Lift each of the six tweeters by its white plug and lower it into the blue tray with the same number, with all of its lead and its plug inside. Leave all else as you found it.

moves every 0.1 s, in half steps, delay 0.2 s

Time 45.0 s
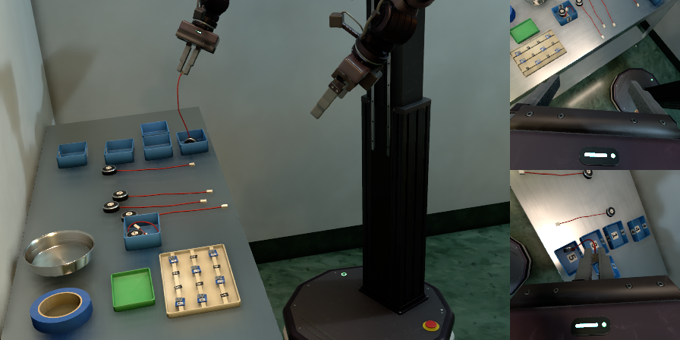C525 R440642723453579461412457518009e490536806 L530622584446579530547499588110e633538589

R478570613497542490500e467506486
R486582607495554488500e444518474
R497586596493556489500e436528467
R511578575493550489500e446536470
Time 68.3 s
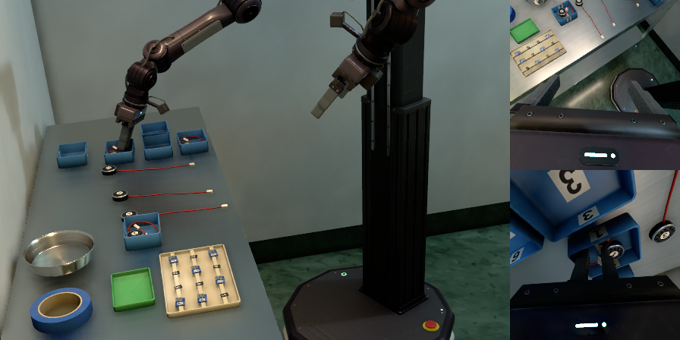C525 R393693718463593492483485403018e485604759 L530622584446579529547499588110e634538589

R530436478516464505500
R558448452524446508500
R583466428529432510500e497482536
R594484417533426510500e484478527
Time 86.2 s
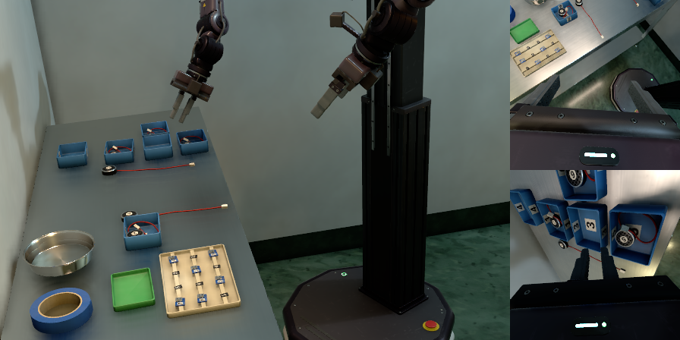C525 R434676719451581468579557522018e467557789 L530622584446579529547500588110e633538589

R542500449546448527500
R544500451546452523500
R544500451547456519500
R542504451549460518500
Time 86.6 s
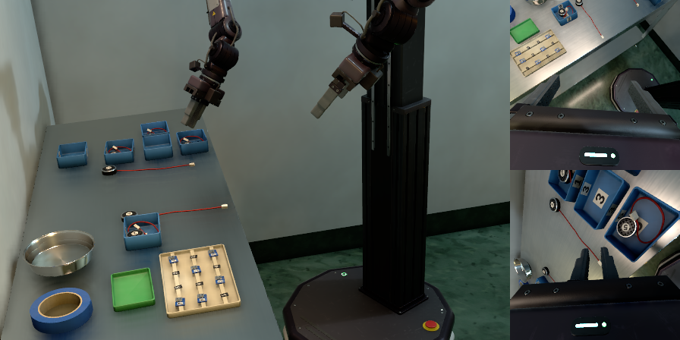C525 R443676707447580473547554570018e464564783 L530622584446579529547500588110e633538589

R534516450549460514500
R523528454549460510500
R507536464544462507500
R493542479536466505500
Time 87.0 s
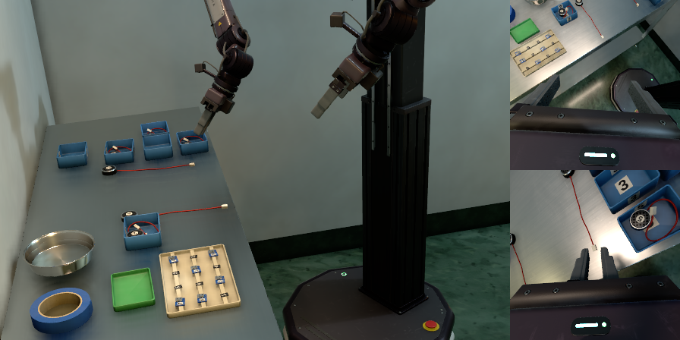C525 R451679696444582486515526595018e461574771 L530622584446579529547500588110e633538589

R489538491526474504500
R488528497516480501500
R492514501508490501500
hold
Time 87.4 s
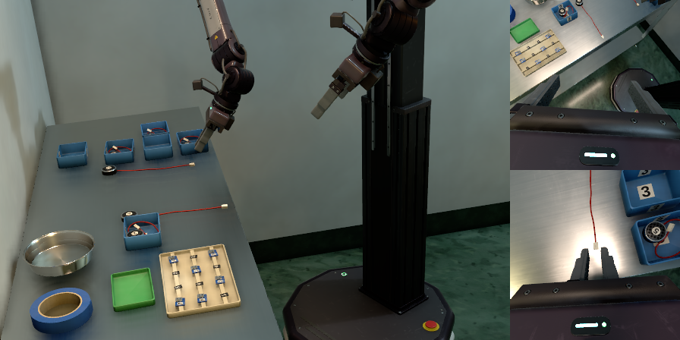C525 R450687691444582494491502600018e460582760 L530622584446579530547499588110e633538589

hold
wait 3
R500500504
hold
hold
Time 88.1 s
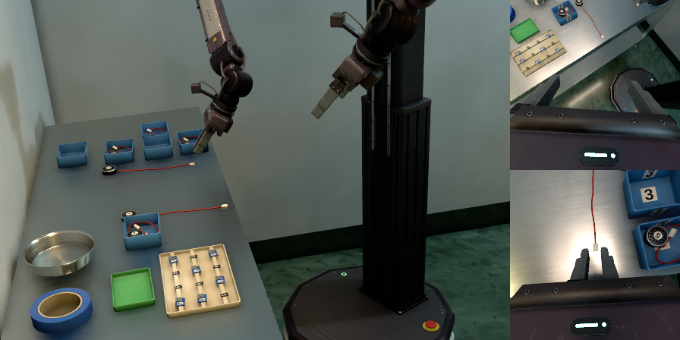C525 R449688691444582494489499599018e460582759 L530622584446579530547499588110e634538589

hold
R490512499498502500500
R480526499498504500500
R478530498
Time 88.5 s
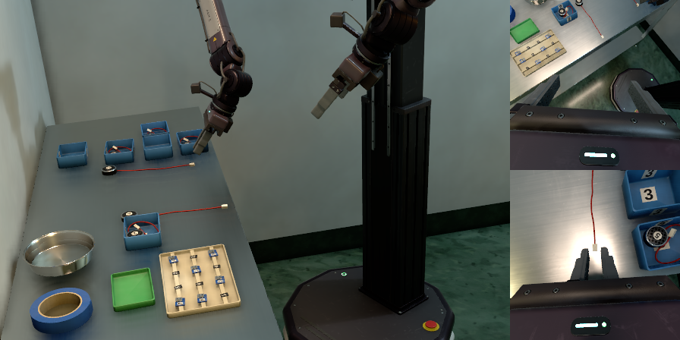C525 R448689691444582494489500599018e460582759 L530622584446579530547499588110e633538589

R480528499500502500500
R486524501
R494518502
R498508502
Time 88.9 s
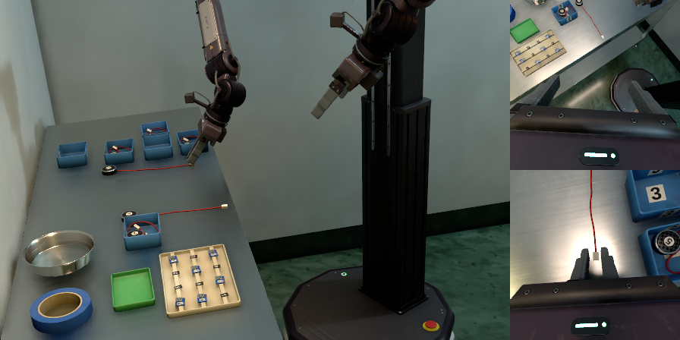C525 R444695691444582495491500600018e461585756 L530622584446579530547499588110e633538589

hold
hold
R500498502498500500482
hold
hold
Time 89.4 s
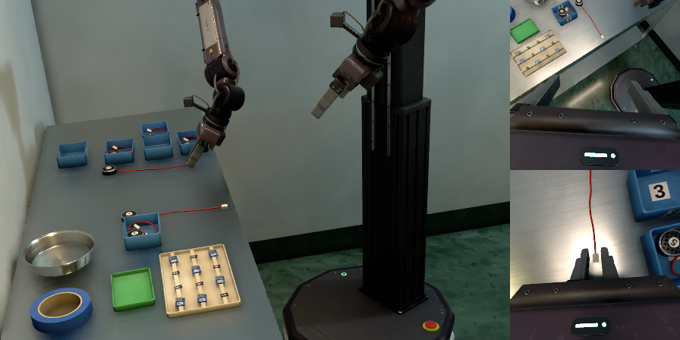C525 R443697691444582495491500600018e461586755 L530622584446579530547500588110e634538589

hold
hold
hold
hold
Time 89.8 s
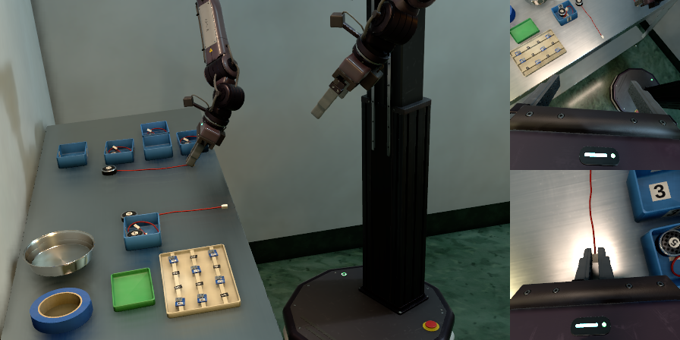C525 R443697691444582494491501600009e461586755 L530622584446579530547499588110e634538589

hold
R496474504502502500500
R490444503
R472416502500502500500
R452398501500502500500
R432394497
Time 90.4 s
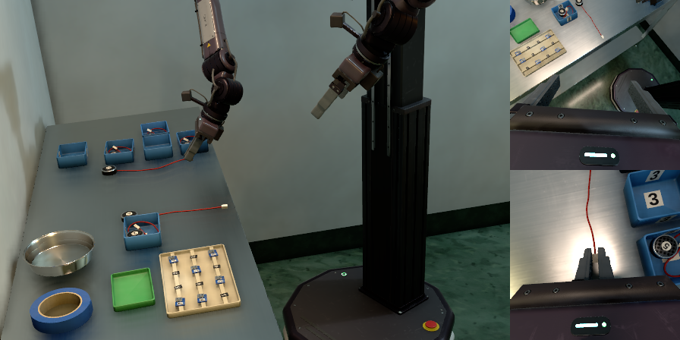C525 R442691691444582496492500600009e460584758 L530622584446579530547499588110e634538589

R420398496
R406408495500502500500e489474509
R396418495
R392430494
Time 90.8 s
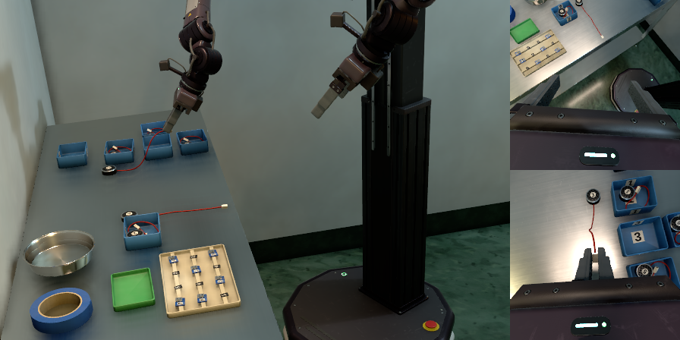C525 R430671690444583496493500600009e459576767 L530622584446579530547500588110e634538589

R394438494
R400444495500502500500
R412448496
R432450497500500502500
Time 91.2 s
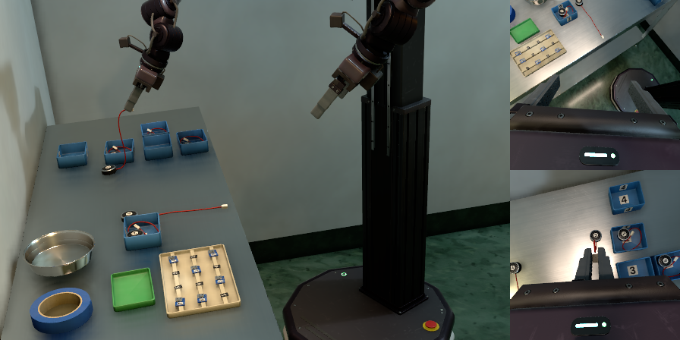C525 R407654689444583496494500600009e456571766 L530622584446579530547499588110e633538589

R452450497
R466448498
R476446502
R491444511504492500500
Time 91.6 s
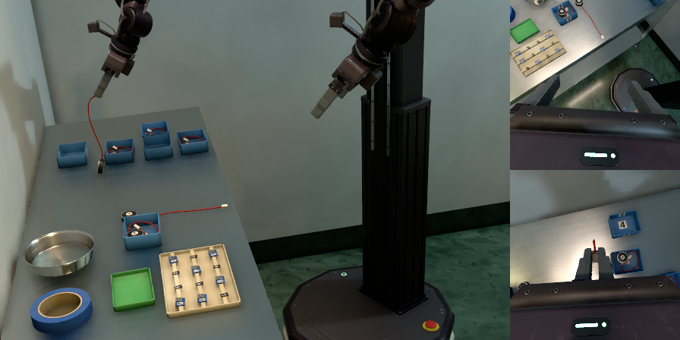C525 R388641688443582497494500600009e453568762 L530622584446579529547499588110e634538589

R509446521508482501500
R526454532512468501500
R543464539516454503500
R561474546518444503500
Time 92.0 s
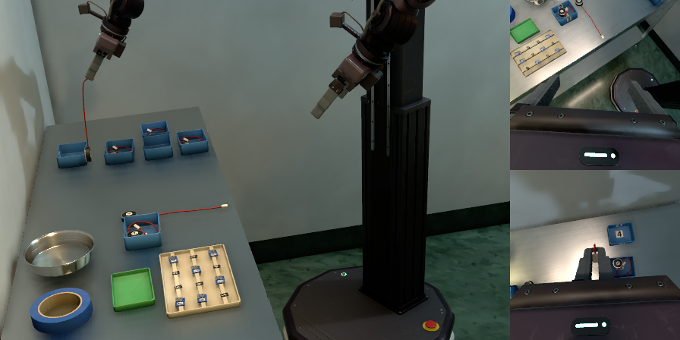C525 R386630690443582496488497599009e452564764 L530622584446579530547499588110e634538589

R577484552522436506500
R582492554524432508500
R582498554522430508500
R573504547520432507500
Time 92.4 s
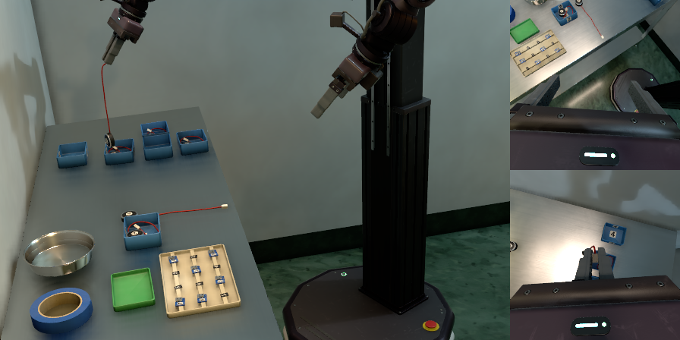C525 R398624699445582484449482584009e459553782 L530622584446579530547500588110e634537589

R559508540517438509500
R546514533515450509500
R536520529512460507500
R525524520506476504500
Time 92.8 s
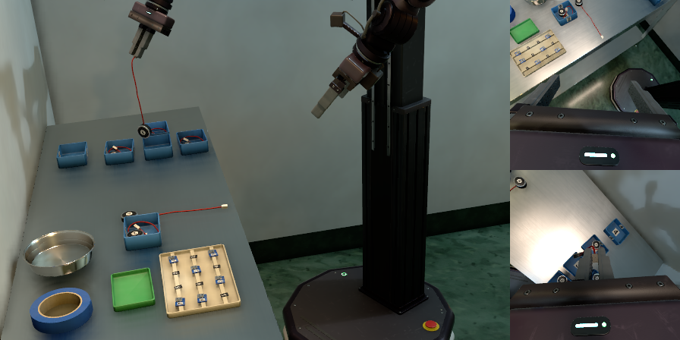C525 R414624709451582471417467545009e472538796 L530622584446579529547500588110e633538589

R515522511502490502500
R510514507
hold
R502500502
